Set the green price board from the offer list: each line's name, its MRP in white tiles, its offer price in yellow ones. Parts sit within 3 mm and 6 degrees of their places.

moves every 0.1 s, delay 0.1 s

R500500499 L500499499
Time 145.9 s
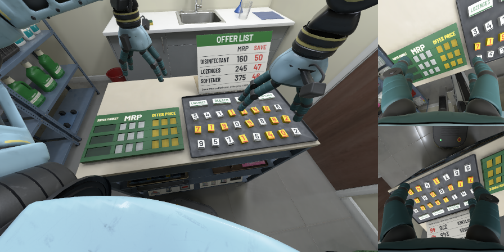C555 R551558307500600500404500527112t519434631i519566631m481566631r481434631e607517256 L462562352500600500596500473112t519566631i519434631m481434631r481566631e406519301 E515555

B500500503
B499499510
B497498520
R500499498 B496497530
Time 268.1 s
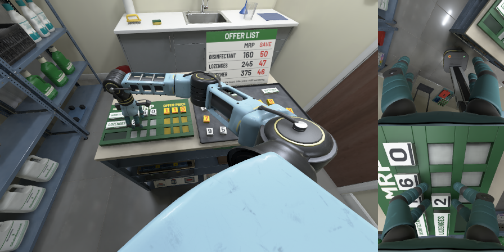C554 R438622346500600500511500401045t519469631i519531631m481530631r481470631e514565334 L381562269500600500577500564112t519566631i519434631m481434631r481566631e391520194 E460554

R501492500
R502487500
R506484500
R512482502
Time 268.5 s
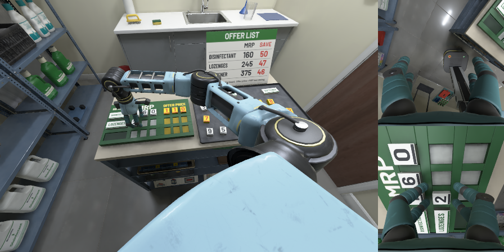C554 R438619346500600500511500401045t519469631i519531631m481531631r481469631e514564334 L381562269500600500577500564112t519566631i519434631m481434631r481566631e391520194 E460554

R524483506
R537486511500499500500
R550491514500498500500
R557494516500497500500
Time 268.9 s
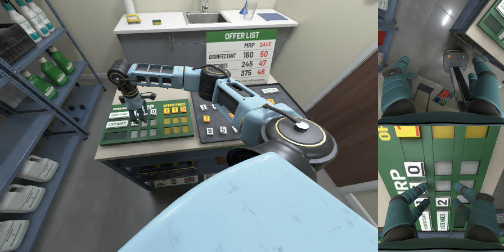C554 R447614348500600500512500401046t519469631i519531631m481531631r481469631e521562337 L381562269500600500577500564112t519566631i519434631m481434631r481566631e391520194 E460554

R561497517499497500500
R562499518499497500500
R562500518499497499500
R561500518500496499500
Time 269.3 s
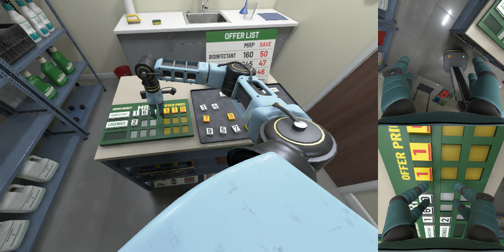C554 R467613354499600500515500401046t519469631i519531631m481531631r481469631e541562341 L381562269500600500577500564112t519566631i519434631m481434631r481566631e390520194 E460554

R561500517500496499500
R561501517500496499500
R561500517500496499500
R561500517499496499500
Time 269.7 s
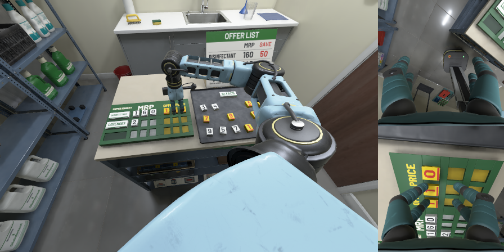C554 R491613361499600500520501402046t519469631i519531631m481531631r481469631e565559338 L381562269500600500577500564112t519566631i519434631m481434631r481566631e390520194 E460554

R561499517499496499500
R561500517500496499500
R560500517500496500500
R560500517500496500500
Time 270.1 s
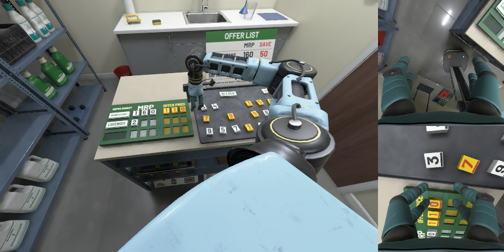C554 R510613367500600500525500403046t519469631i519531631m481531631r481469631e576557333 L381562269500600500577500564112t519566631i519434631m481434631r481566631e390520194 E460554

R560501517500497500500
R559503516500497499500
R554509515
R545513512500498499500
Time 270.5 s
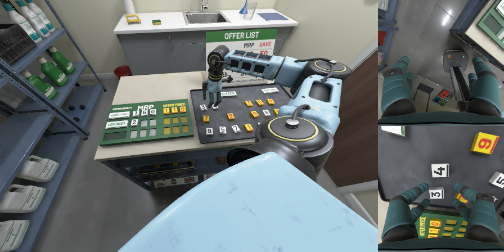C554 R531614373499600500529500404046t519469631i519531631m481531631r481469631e588552325 L381562270500600500577500564112t519566631i519434631m481434631r481566631e390520194 E460554

R532517508
R519516504
R508512501
R502505500501500500500
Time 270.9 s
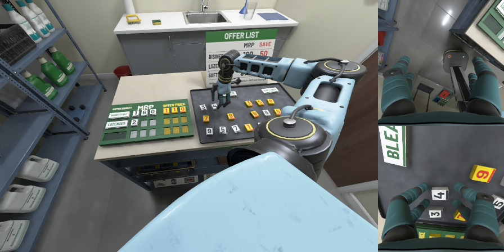C554 R542620376500600499530499405046t519469631i519531631m481531631r481469631e592550321 L380562270500600500577500564112t519566631i519434631m481434631r481566631e390520194 E460554

hold
hold
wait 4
R499499499
hold
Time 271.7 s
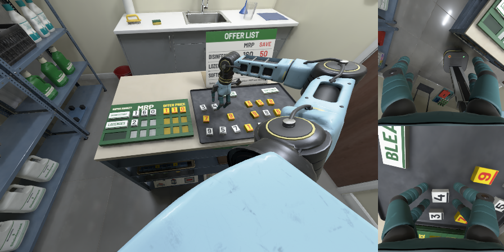C554 R542621376500600500530500405046t519469631i519531631m481531631r481469631e592550321 L380562270500600500577500564112t519566631i519434631m481434631r481566631e390520194 E460554

hold
hold
R501503499
R501506499
R501511499500501500500
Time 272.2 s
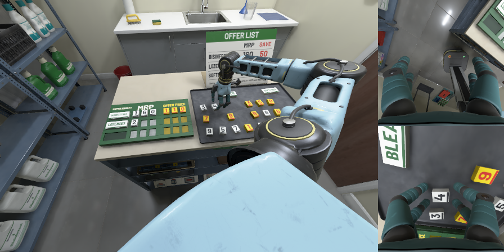C554 R541621376500600500530500405046t519469631i519531631m481531631r481469631e592550321 L381562270500600500577500564112t519566631i519434631m481434631r481566631e390520194 E460554

R500513499
R500510499
hold
hold
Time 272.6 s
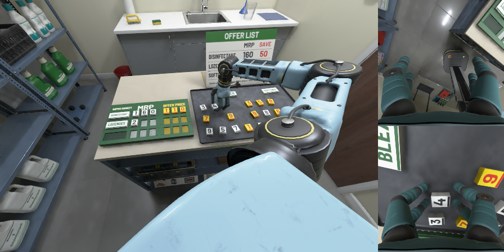C554 R542625376500600500529500404046t519469631i519531631m481531631r481469631e592551321 L380562270500600500577500564112t519566631i519434631m481434631r481566631e390520194 E460554

hold
Rt500505500i500495500m500496500r500505500
hold
Rm500496500r500505500
Rt500503499i500496499m500496499r500505499
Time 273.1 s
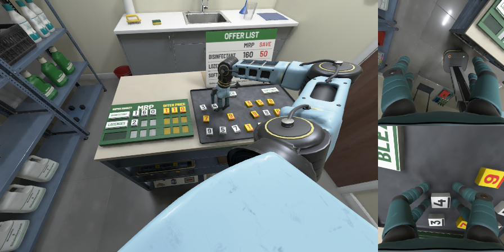C554 R542625376500600500529500404039t519472631i519528631m481529631r481472631e592551321 L381562270500600500577500564112t519566631i519434631m481434631r481566631e390520194 E460554

R500498499t500509497i500487496m500486497r500514496
R500490499t500514496i500479493m500479494r500521493
R498482498t500498501i500502501m500499501r500500501
R488473495i500509503
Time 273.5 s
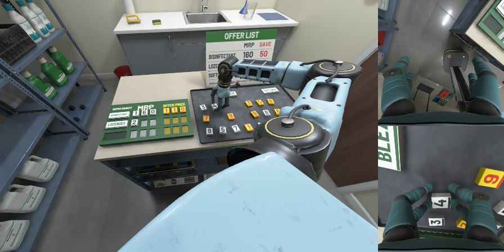C554 R542624376500600500529500404013t519484628i519513627m481526630r481475630e592550321 L381562270500600500577500564112t519566631i519434631m481434631r481566631e390520194 E460554

R475469490m500499501
R459474485500502500500r500501500
R448482482500503500500m500497500
R441491480500503500500r500502499
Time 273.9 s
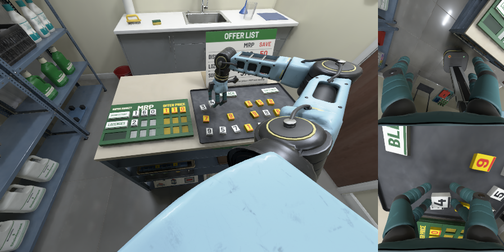C554 R532614373500600500528500404034t519475631i519524631m481527632r481473632e588552324 L380562270500600500577500564112t519566631i519434631m481434631r481566631e390520195 E460554

R439496479500503500500e469512524
R439498479500504500500m500497499r500503499
R439499478500504500500
R439499478500504501500r500503499
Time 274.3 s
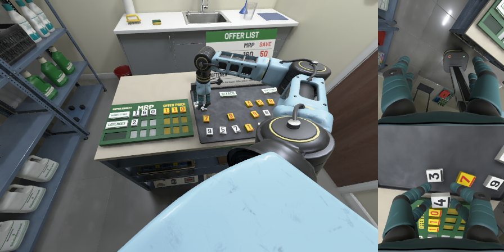C554 R513613367500600500524500403034t519475631i519525631m481527632r481473631e580555330 L381562270500600500577500564112t519566631i519434631m481434631r481566631e390520194 E460554

R439499478500504501500m500497499r500504499
R439499479500505501500
R439499478500505501500
R439499478500504501500m500496499
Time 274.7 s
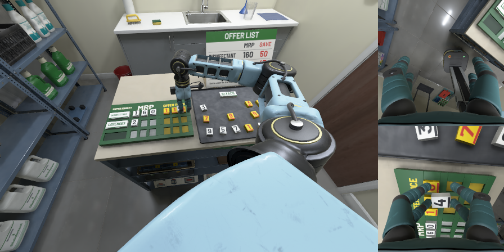C554 R489613359500600500518500402034t519475631i519525631m481526631r481473631e560561339 L381562270500600500577500564112t519566631i519434631m481434631r481566631e390520194 E460554

R439499478500504501500r500504499e443504508
R439500479500504501500r500505499
R440501479
R445504480501503501500m500496499
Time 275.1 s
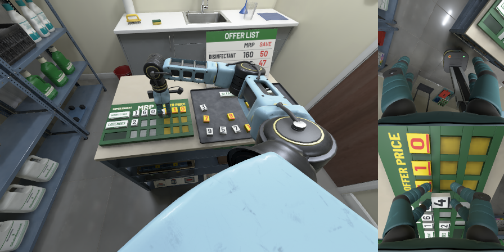C554 R467613352500600499513499401034t519475631i519525631m481526631r481473631e540562341 L381562269500600500577500564112t519566631i519434631m481434631r481566631e390519194 E460554

R452508482
R465512487
R478513492m500495499r500506499
R490510496500500501500
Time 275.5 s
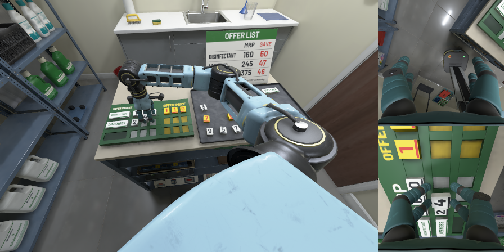C554 R451616347500600500511500401034t519475631i519525631m481526631r481473631e526564339 L381562269500600500577500564112t519566631i519434631m481434631r481566631e391519194 E460554

Rr500506500
hold
hold
Rr500506499
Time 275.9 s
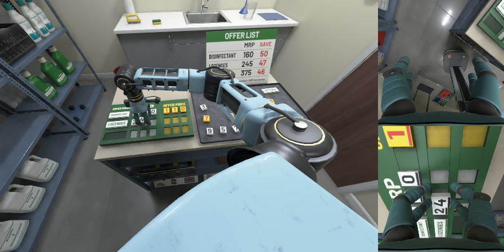C554 R449618346500600500511500401034t519475631i519525631m481526631r481474632e525564338 L381562269500600500577500564112t519566631i519434631m481434631r481566631e390519194 E460554

hold
Rm500494499
R502499500r500506498
R502499501
hold
R502500500r500506498
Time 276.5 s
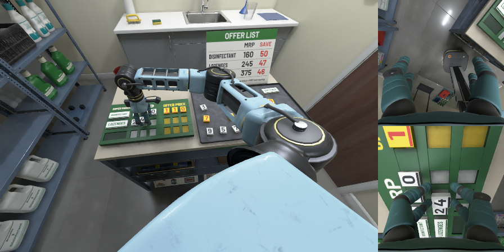C554 R449618346500600500511500401034t519475631i519525631m481526631r481474631e526564338 L381562269500600500577500564112t519566631i519434631m481434631r481566631e390519194 E460554

hold
Rm500493499r500507498
hold
R501501500t500498500i500502500m500495499r500505499
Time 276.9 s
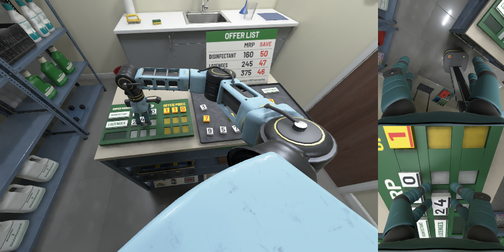C554 R449618346500600500511500401034t519475631i519525631m481527631r481474631e526564338 L381562269500600500577500564112t519566631i519434631m481434631r481566631e390519194 E460554

R501505501r500504499
R501507501
R501506500
R501505499r500504499
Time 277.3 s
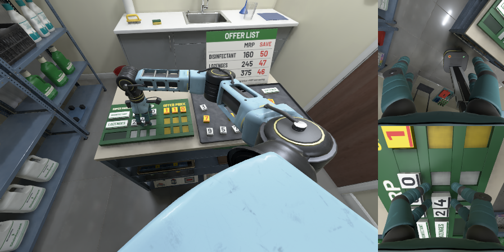C554 R449620347500600500511500401038t519473631i519527631m481527631r481474631e526565338 L381562269500600500577500564112t519566631i519434631m481434631r481566631e391520194 E460554

R501506499
R501506499r500504499
hold
Rm500496499r500504499
